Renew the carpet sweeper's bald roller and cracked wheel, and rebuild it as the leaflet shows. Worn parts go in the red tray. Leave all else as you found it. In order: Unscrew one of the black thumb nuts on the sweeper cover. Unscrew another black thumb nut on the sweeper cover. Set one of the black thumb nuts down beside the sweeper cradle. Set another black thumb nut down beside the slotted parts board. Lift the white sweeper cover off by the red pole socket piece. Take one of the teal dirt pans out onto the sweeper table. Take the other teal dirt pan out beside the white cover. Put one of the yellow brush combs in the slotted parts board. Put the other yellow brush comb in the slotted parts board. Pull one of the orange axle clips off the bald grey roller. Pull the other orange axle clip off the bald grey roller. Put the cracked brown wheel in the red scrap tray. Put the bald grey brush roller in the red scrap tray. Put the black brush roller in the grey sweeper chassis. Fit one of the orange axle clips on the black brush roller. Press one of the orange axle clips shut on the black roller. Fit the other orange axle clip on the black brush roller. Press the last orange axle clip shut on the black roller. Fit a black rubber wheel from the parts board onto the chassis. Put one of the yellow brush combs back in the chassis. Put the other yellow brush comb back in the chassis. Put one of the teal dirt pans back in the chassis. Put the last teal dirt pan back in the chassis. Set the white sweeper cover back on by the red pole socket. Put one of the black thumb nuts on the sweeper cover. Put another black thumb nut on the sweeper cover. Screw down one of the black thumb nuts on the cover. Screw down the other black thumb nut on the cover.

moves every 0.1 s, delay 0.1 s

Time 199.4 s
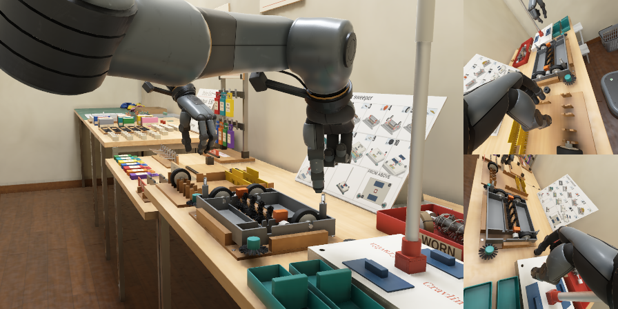C509 R535541430500600500534500594016t517524623i525568625m506544575r487540566e470491340 L476545554500600501429499571032t517478624i526430625m506430625r487460566e390444569

L477501527498528500500t500498500i500499500m500499500
L479506525499526500500m500499501
L482512520499522501500
L487519514500514501500
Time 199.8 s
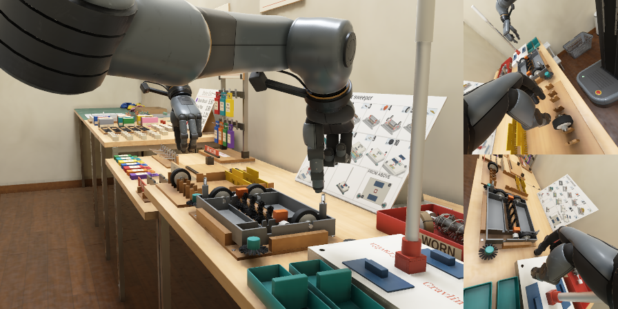C509 R535541430500600500534500594016t517524623i525568625m506544575r487540566e470490340 L468547563501600500457500590031t517477624i526430625m506430625r487460566e390447570

L493522507500506501500
L496518502
L499509501
hold
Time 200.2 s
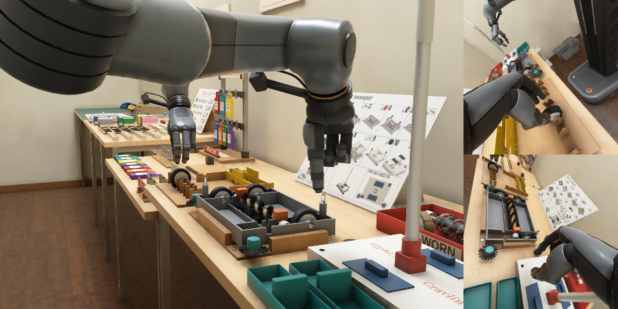C509 R535541430500600500534500594016t517524623i525568625m506544575r487540566e470491340 L465555566499600499465500594030t517477624i526429625m506430625r487460566e392455570

L500500500
hold
hold
L502507501
L503514502500499499500
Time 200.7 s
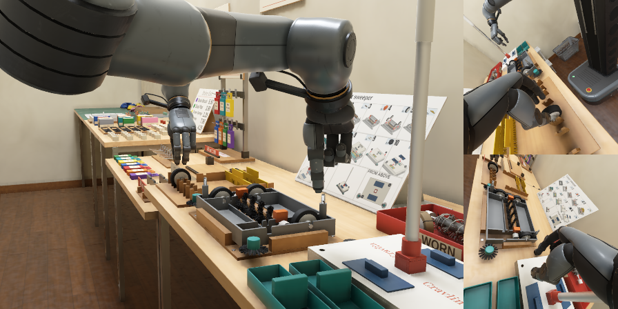C509 R535541430500600500534500594016t517524623i525568625m506544575r487540566e470490340 L465556567499600500465500594030t517477624i526429625m506430625r487460566e393456570

L502515501
L500513501501499500500t500496500i500503500m500504500
L500510500t500494500i500505500m500506500
L500507500500500500500t500494500i500505500m500506500
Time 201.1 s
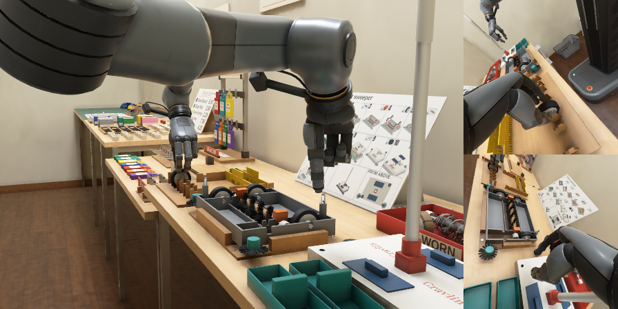C509 R535541430500600500534500594016t517524623i525568625m506544575r487540566e470491340 L466561567500600500464500593027t517475624i526431625m506432625r487460566e394460569

Lt500495500i499505500m500506500
L500502500t500495500i499505500m500506500
L500501500t500495500i499505500m500506500
Lt500495500i499506500m500501499
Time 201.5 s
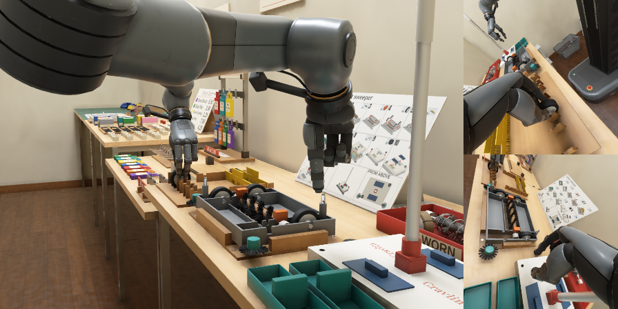C509 R535541430500600500534500594016t517524623i525568625m506544575r487540566e470490340 L466563567500600500464500593014t517468624i525438625m506439626r487460566e394461569

Lt500496498i500502499m500503498
Lt501489496i500505498m500506497r500500498
Lt502483494i499508497m500510496r500500497
Lt502482494i499509497m500510496
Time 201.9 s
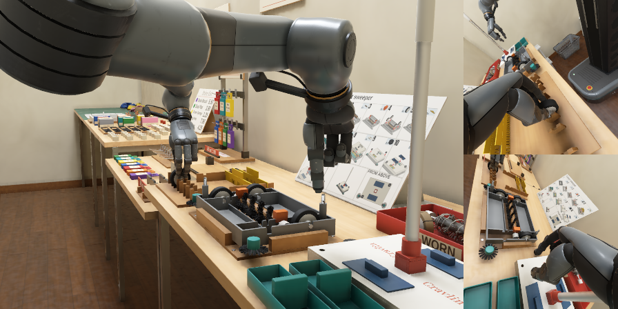C509 R535541430500600500534500594016t517524623i525568625m506544575r487540566e470491340 L466563567500600500464500593012t517467623i525438625m506439625r487460565e394461569

L500498500m500510496r500500497
L500491500r500500497
L499483500
L499474500r500500497
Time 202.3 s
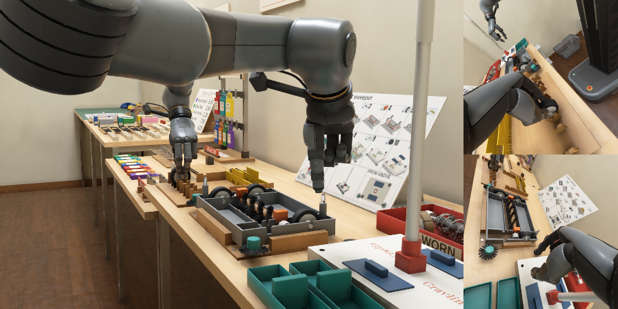C509 R535541430500600500534500594016t517524623i525568625m506544575r487540566e470491340 L466559567500600500464500593011t517467623i525439625m506440625r487460561e393459570

L501466499
L503459493
L507459483r500499498
L513473469
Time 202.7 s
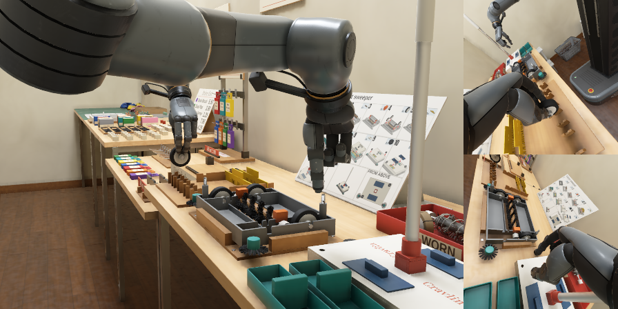C509 R535541430500600500534500594016t517524623i525568625m506544575r487540566e470491340 L467543564500600500464500593011t517467623i525439625m506440625r487459559e390447570

L518490456500500501500
L520498451r500499499
L521500450
L521500450
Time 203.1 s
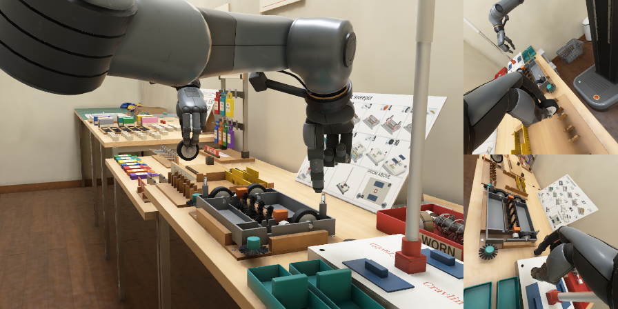C509 R535541430500600500534500594016t517524623i525568625m506544575r487540566e470491340 L476540543499600500464500593011t517467623i525439625m506440625r487458557e393450570

L521500450499501500500
L520500450e520520501
L521499450
L522499450
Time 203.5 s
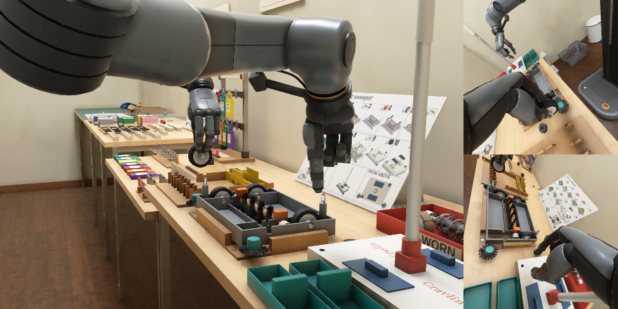C509 R535541430500600500534500594016t517524623i525568625m506544575r487540566e470491340 L485541522499600499465500594011t517467623i525439625m506440625r487458557e402460570

L521500450
L521500450
L521499451
L521499450
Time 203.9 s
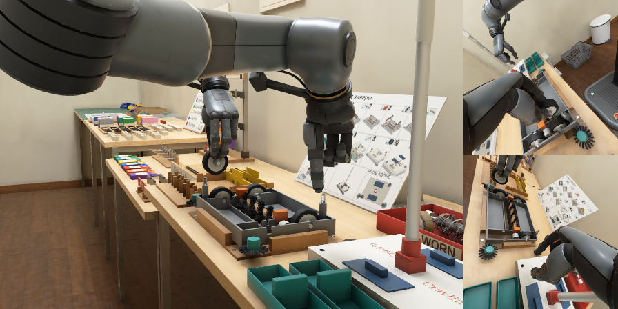C509 R535541430500600500534500594016t517524623i525568625m506544575r487540566e470491340 L495541500498600499465500594011t517467623i525439625m506440625r487458557e415472567

L521500450
L521500450
L521499450
L521499451
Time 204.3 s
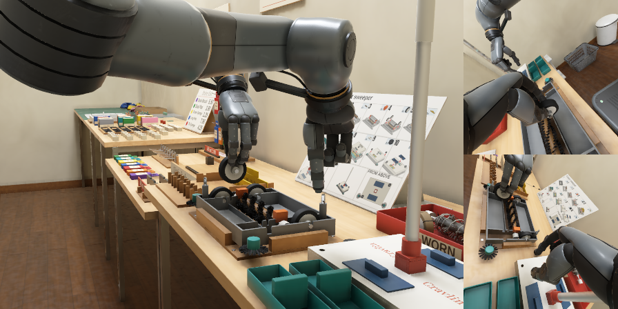C509 R535541430500600500534500594016t517524623i525568625m506544575r487540566e470491340 L504541480498600499465500594011t517467623i525439625m506440625r487458557e427481561

L521500451499500500500
L519505456
L516511462
L509520476
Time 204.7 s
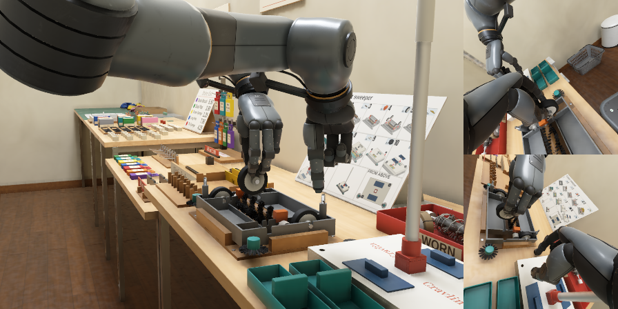C509 R535541430500600500534500594016t517524623i525568625m506544575r487540566e470491340 L513542460497600499466500594011t517467623i525439625m506440625r487458557e443488549

L504527490
L501528499
L499524501
L499514501
